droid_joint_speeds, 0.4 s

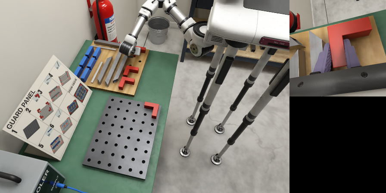R joints 39 112 -106 121 -90 109 165, 641 -26 44, 4 -70 -71, -100 -6 0, 25. Torso joints 618. Base. Camera 280 952 999, 16 -55 -82, -96 -29 0

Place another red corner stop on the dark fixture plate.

[0.05, 0.10, 0.12, 0.00, 0.10, 0.05, -0.07, 1.00, 0.000, 0.000, 0.000, 0.000]
